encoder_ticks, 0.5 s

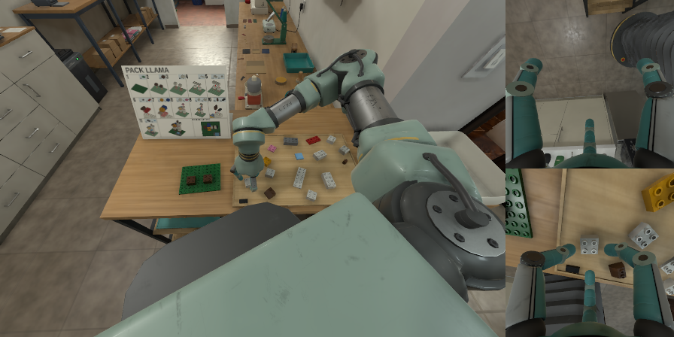R joints 90 39 -113 128 -130 86 16, 371 -163 898, 1 0 -100, -65 -76 -1, 50, tips 0 -33 146, 29 17 146, -29 17 147. L joints 16 110 1 121 -103 117 -100, 290 449 1167, 0 0 -100, 0 -100 0, 142, tips 0 82 147, 71 -41 147, -71 -41 147. Torso joints 414. Base. Head -27 56. Camera 87 -32 1437, 50 -25 -83, -45 -89 0
3071,2495,767,3501,568,3025,2233,50,0,-33,146,29,17,146,-29,17,147,2235,3296,2060,3424,871,3378,913,142,0,82,147,71,-41,147,-71,-41,147,414,0,0,2048,1743,2685

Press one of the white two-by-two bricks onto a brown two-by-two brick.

3068,2497,764,3504,564,3025,2234,50,0,-33,146,28,17,147,-29,17,147,2236,3296,2060,3424,871,3379,914,142,0,82,147,71,-41,147,-71,-41,147,414,0,0,2048,1743,2685
